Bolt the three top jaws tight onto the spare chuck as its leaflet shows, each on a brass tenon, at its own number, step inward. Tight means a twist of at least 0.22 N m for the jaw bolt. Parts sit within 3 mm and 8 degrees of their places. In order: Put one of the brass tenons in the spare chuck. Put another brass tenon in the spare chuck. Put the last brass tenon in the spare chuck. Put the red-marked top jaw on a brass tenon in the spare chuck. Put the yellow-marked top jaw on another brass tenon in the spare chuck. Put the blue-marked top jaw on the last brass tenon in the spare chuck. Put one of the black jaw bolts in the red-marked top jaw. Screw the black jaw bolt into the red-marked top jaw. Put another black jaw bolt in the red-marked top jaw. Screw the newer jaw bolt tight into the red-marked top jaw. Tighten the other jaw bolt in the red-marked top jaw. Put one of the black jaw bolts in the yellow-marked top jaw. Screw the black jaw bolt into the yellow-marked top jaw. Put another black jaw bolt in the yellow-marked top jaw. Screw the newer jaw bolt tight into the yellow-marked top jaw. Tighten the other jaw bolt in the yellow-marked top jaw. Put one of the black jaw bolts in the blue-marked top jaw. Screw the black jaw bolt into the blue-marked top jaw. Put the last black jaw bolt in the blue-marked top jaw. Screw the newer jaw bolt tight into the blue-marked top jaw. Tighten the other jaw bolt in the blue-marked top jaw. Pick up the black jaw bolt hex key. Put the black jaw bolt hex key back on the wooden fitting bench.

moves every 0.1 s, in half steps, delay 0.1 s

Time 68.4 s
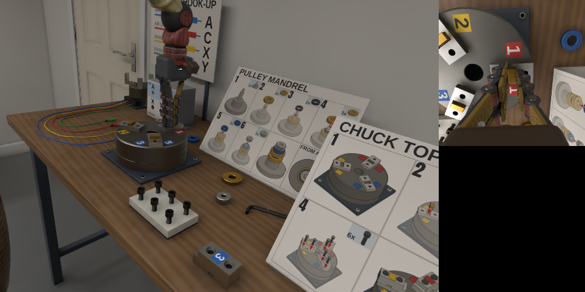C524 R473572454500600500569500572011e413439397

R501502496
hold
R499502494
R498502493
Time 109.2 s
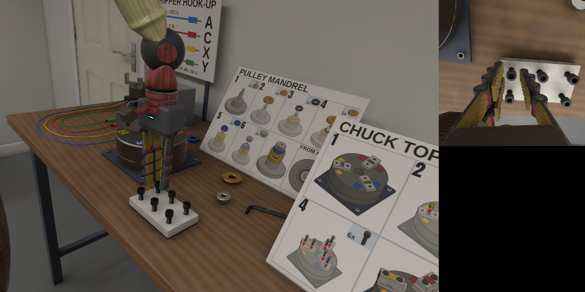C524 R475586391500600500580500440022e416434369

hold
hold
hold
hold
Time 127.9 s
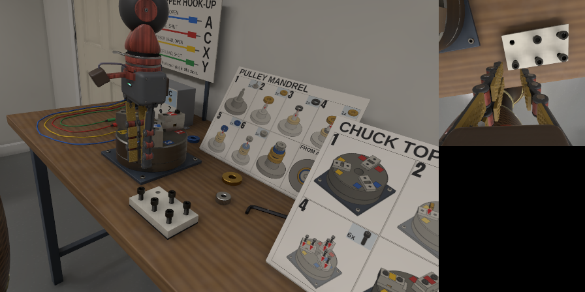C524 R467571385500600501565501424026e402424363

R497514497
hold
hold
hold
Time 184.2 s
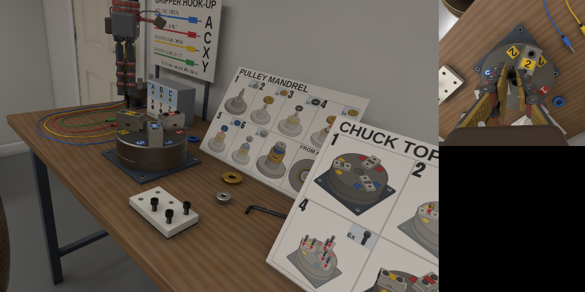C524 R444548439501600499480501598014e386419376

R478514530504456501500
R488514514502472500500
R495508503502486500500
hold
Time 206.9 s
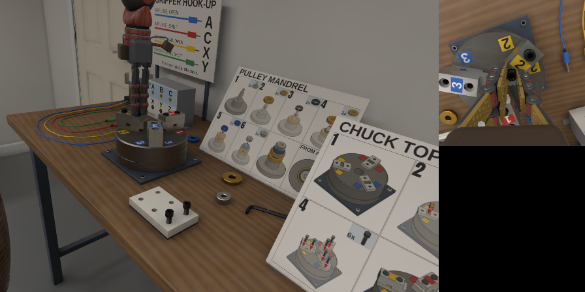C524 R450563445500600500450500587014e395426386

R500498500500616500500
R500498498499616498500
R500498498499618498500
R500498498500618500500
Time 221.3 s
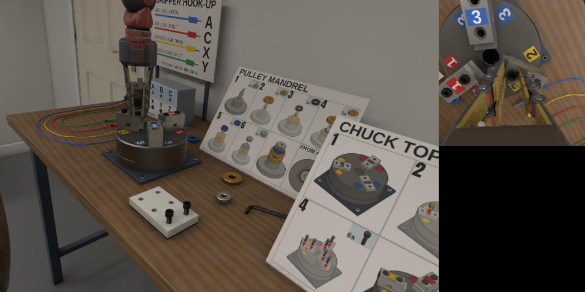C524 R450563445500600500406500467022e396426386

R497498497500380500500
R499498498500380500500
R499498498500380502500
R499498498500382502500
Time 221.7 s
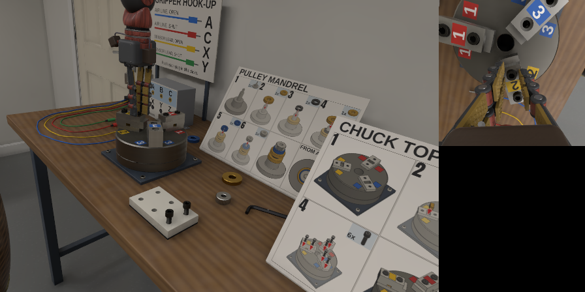C524 R450563445500600500467500406022e396426386

R499498498500382500500
R499498498500380500500
R499498498500380500500
R500498500500380500500
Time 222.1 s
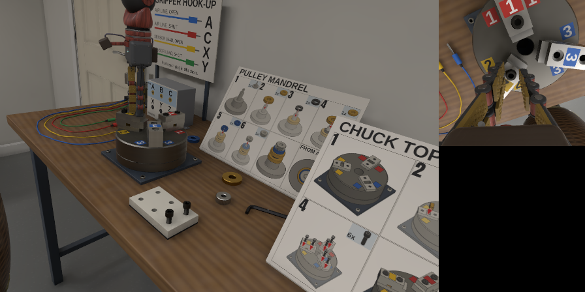C524 R451563445500600500553500415022e396426386

R500498500500380500500
R499498498500382500500
R499498498500382500500
R499498498500380500500
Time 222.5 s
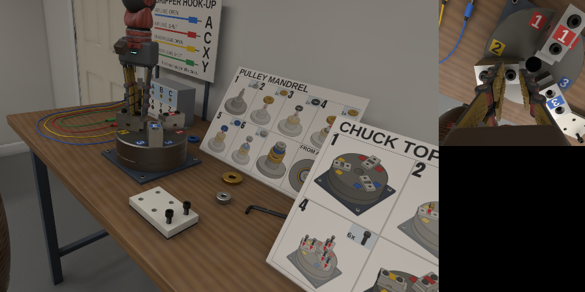C524 R451563445500600500599500488022e396426386

R498496500500380500500
R498496500500380500500
R498498500500380500500
R498498500500382500500
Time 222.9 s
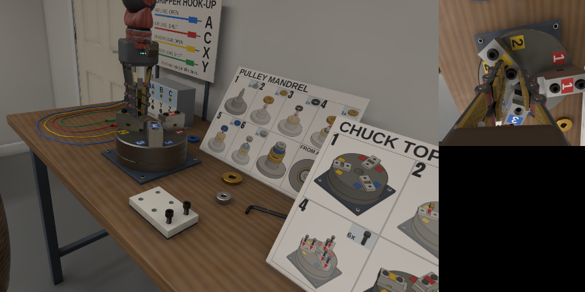C524 R451563445500600500571500570022e396426386

R496496499500382500500
R496496499500380500478
R498496500502380500500
R498496500502388500500
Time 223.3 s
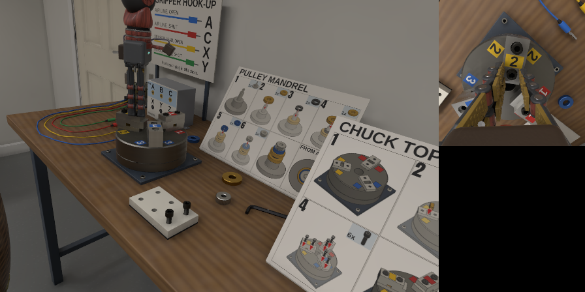C524 R450563445500600500489500599022e396426386

R499496498500430500500
hold
R498498500
R499498498500500500500
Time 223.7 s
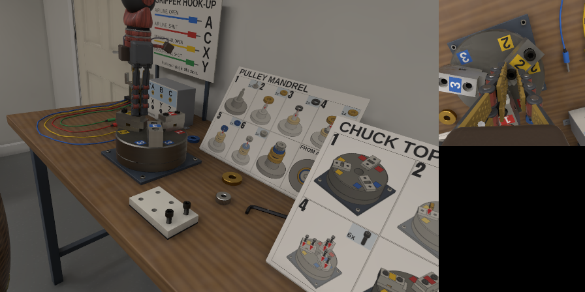C524 R450563445500600500450500586014e396426386

hold
hold
R499496498500550500500
R499496498500600500500
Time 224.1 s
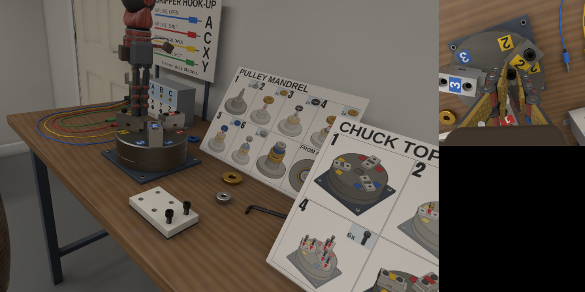C524 R450563445500600500453500588013e396426386

R500496498500618500500
R499496498498618500500
R499496498498620500500
R499496498500620500500
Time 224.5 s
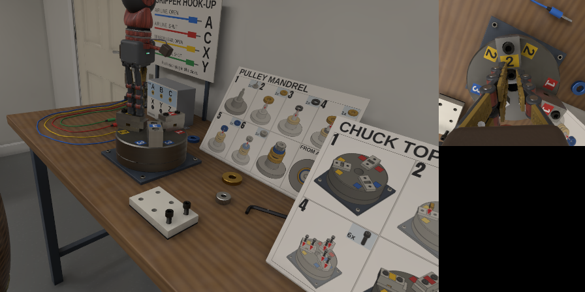C524 R451563445500600500538500592013e396426386

R499496498500620500500
R499496498500618500500
R499496498500618500500
R499496498500620500500
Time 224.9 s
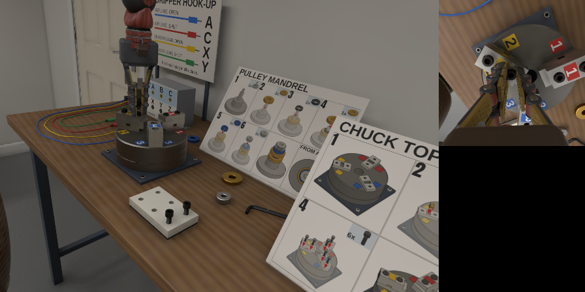C524 R451563445500600500599500517013e396426386

R499496498498620500500
R499496498498620500500
R499496498500620498500
R499496498500618498500
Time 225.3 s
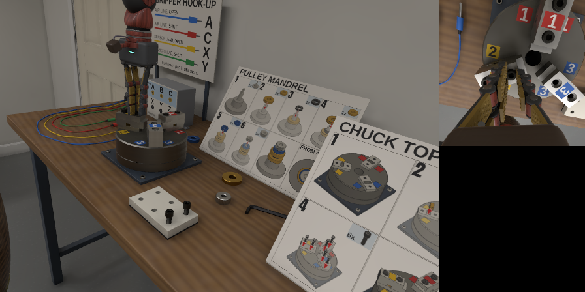C524 R451564445500600499582500442013e396426387

R499496498500618498500
R498496500500620500500
R498496500500620500500
R498496500500620498500
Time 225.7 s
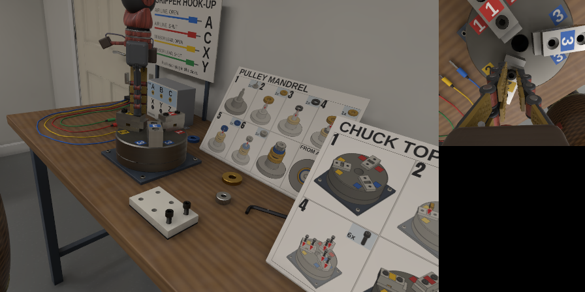C524 R450564445500600500506500400013e396426386

R498496500500620498500
R500496500500618498500
R500496500500618500500
R500496498500620500510
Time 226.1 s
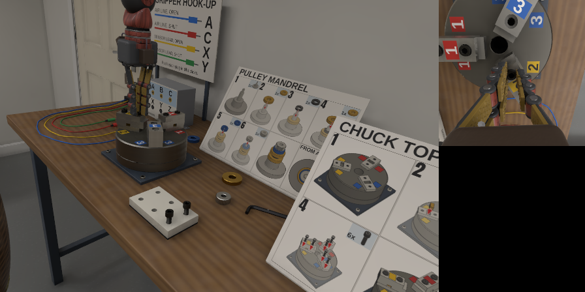C524 R450564445500600500426500433013e396426386

R500496498500620498509
R500496498500604498500
R500496498500520498500
R499498498500430500500
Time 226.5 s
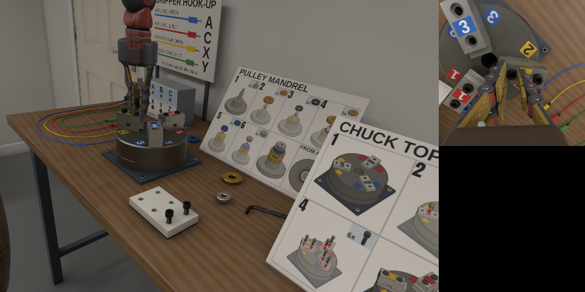C524 R451563445500600500400500497022e396426386

R497498497500388500500
R497498497500382500500
R497498497500380500500
R499498498500380500500
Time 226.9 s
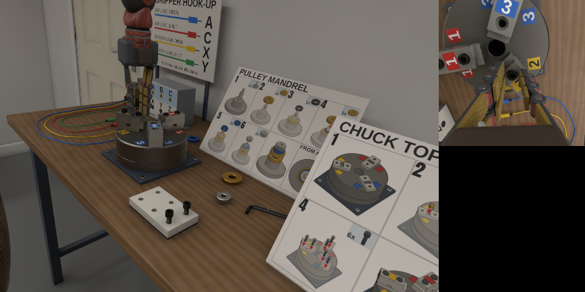C524 R450563445500600500429500430022e396426386

R499498498500380502500
R499498498500380502500
R499498498500382500500
R499498498500382500500
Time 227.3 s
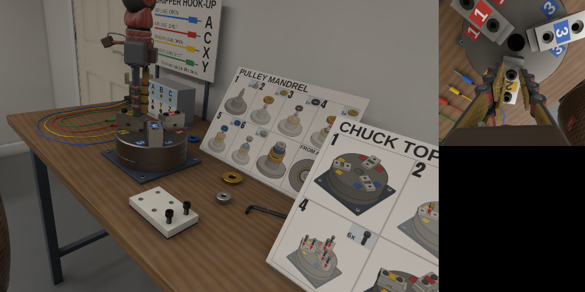C524 R451563445500600500511500401022e396426386

R499498498500380500500
R499498498500380500500
R498498500500380500500
R498498500500380500500
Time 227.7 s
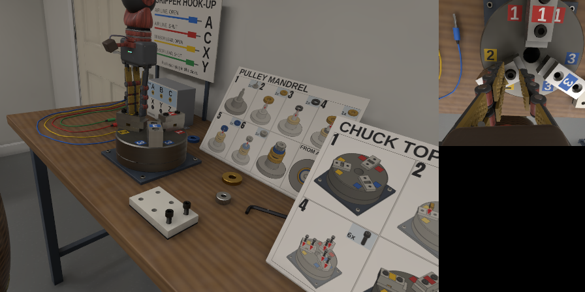C524 R451563445500600500585500447022e396426386

R498498500500382500500
R499498498500382500500
R499496498500380500500
R498496500500380500500
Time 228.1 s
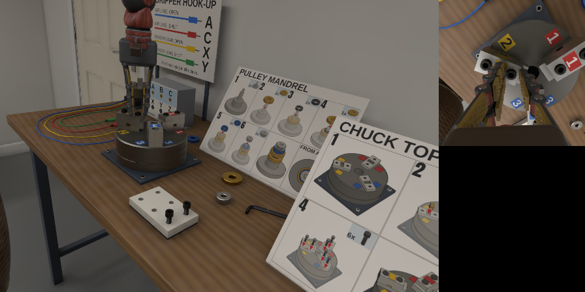C524 R451563445500600500595500532022e396426386

R500496502500380500500
R500496500500382500500
R498496500500382500500
R496496499500380500478
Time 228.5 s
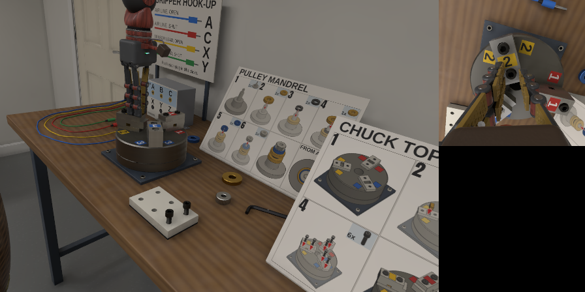C524 R451563445500600500523500597022e396426387

R496496499500380500500
R499496498502390500500
R499498498502430500500
hold
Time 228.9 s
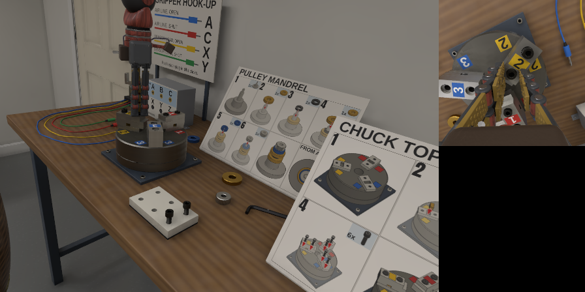C524 R451563445500600500451500587022e396426386

R499496498500496500500
R498496500
R499496498
hold
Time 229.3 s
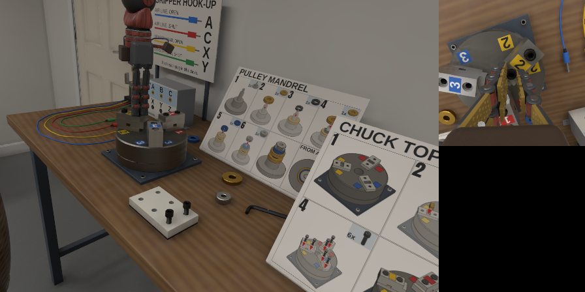C524 R450564445500600500449500586014e396426386

hold
R499496498500550500500
R499494498498600500500
R499494498498616500500
R499494498500618500500
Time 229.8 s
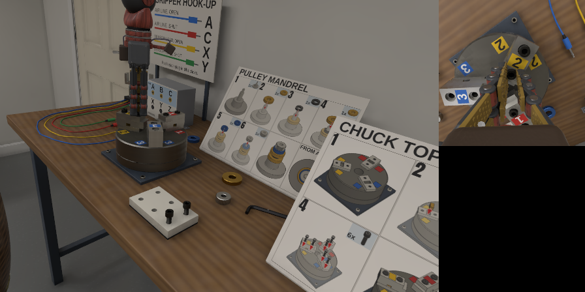C524 R451564445500600500494500600013e396426386

R499494498500618500500
R499494498500618500500
R499494498500618500500
R499494498500618500500
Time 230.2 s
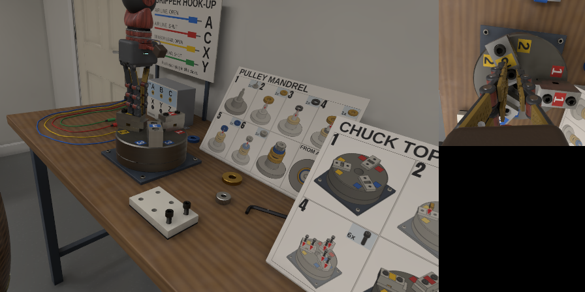C524 R451564445500600500574500568013e396426386

R499494498498618500500
R500494500498618500500
R500494500500620498500
R500496498500620498500
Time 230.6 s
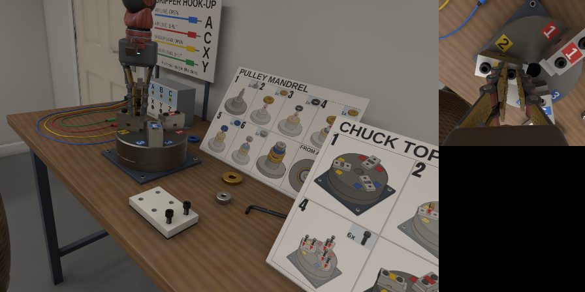C524 R451564445500600499599500485013e396426387

R500496498500618498500
R500496498500618498500
R500496498500618498500
R500496498500618498500
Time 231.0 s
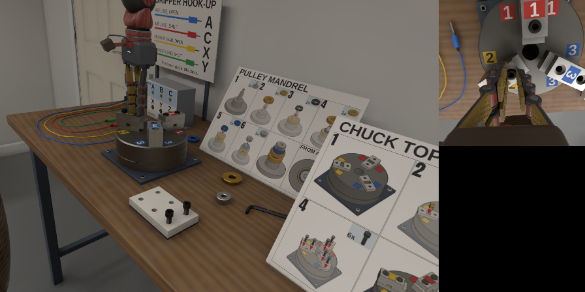C524 R450564445500600500560500420013e396426386

R500496498500618500500
R500496498500618500500
R500496498500620498500
R500496498499620498500
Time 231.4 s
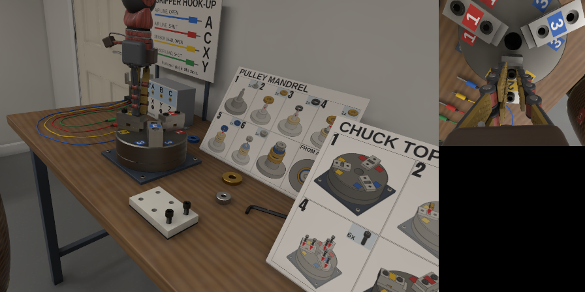C524 R450564445499600500466500406013e396426386

R499496498500618498500
R499496498500620498500
R500496500500620500500
R500498500500618500512
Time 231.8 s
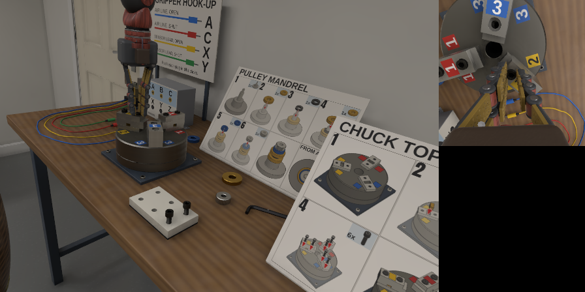C524 R450563445500600500409500458014e396426386

R500498500500618498500
R500498498500612498500
R499498498500570500500
R500498498500526500500
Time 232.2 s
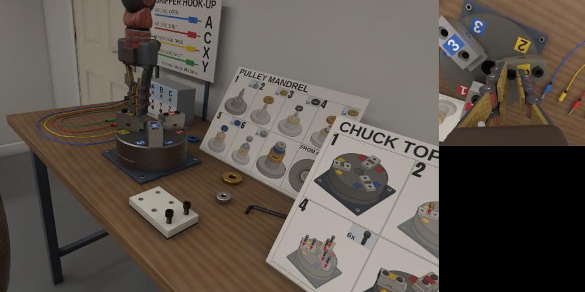C524 R450563445500600500409500541014e396426386

hold
hold
hold
hold
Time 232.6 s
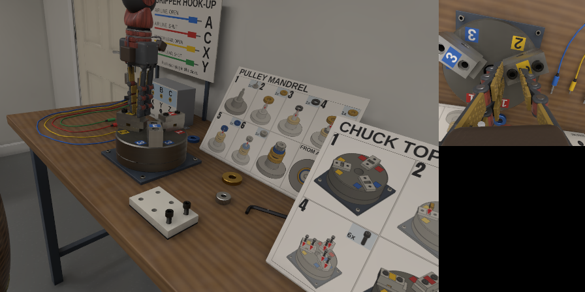C524 R451563445500600500414500552026e396426386

R498494500500460500500
R498488500500418500500
R499484498500396500500
R497482497500388500500
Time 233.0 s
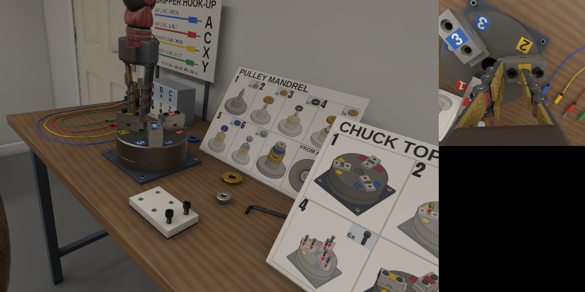C524 R451562445500600500400500504026e396426386

R497484497500384500500
R496484499500384500500
R492488500500386502500
R487492501500386502500
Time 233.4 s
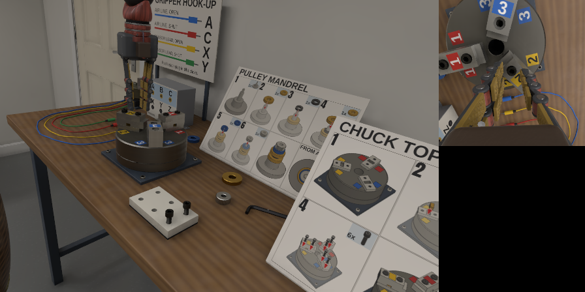C524 R450559445500600500425500434026e394425385

R485496503502384500500
R485496503502384500500
R485496501500384500500
R487496501500384500500
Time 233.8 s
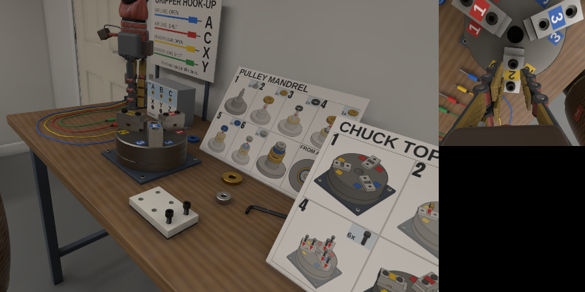C524 R447559446500600500512500401026e393424384

R487496501500384500500
R485496501500384502500
R485498503500386502500
R487498503500386500500
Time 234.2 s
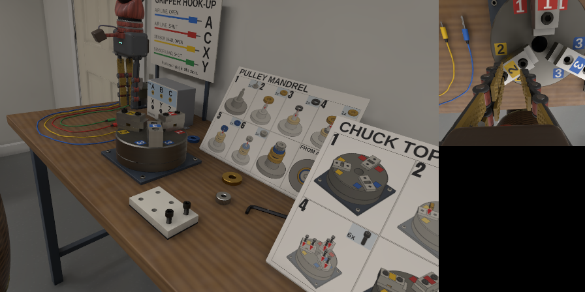C524 R444559446500600500577500437026e392424384

R487498501500384500500
R485496501500384500500
R485498501500384500500
R487500501502384500500
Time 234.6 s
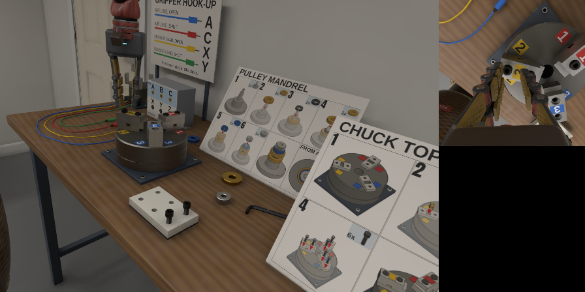C524 R442559447500600500598500518026e390423384

R490506500500386502500
R494508499500386502500
R498510500500384500500
R500510498502386500474
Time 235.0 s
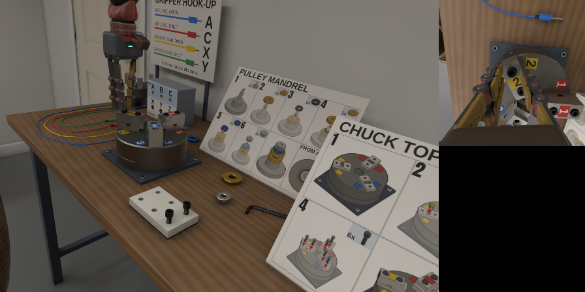C524 R440561448500600500540500592026e390424385

R499510498502392500500
R499508498500406500500
R499504498500444500500
R499500498500480500500
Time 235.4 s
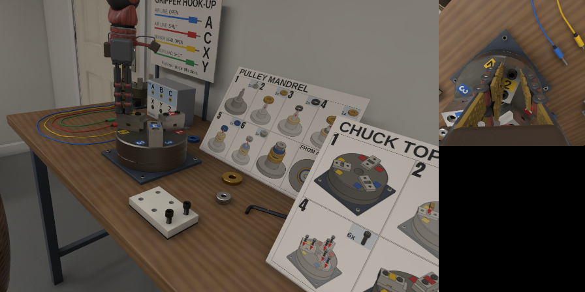C524 R440563448500600500479500598025e391425386

hold
hold
hold
hold
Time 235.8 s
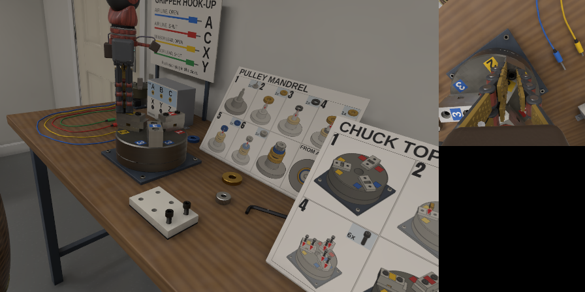C524 R440564448500600500475500597014e391425386

R499496498500550500500
R499496498500600500500
R499496498500618500500
R499496498500618500500
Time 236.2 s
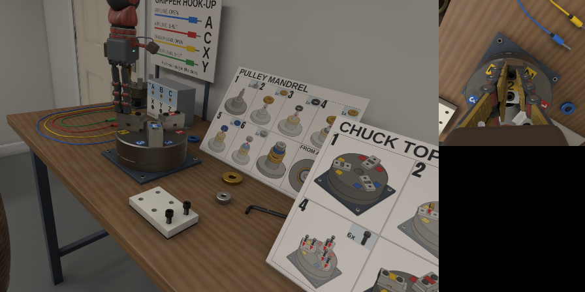C524 R440564447500600500522500598014e391425386

R499496498500620500500
R500496498500620500500
R500496498500620500500
R500496498500620500500
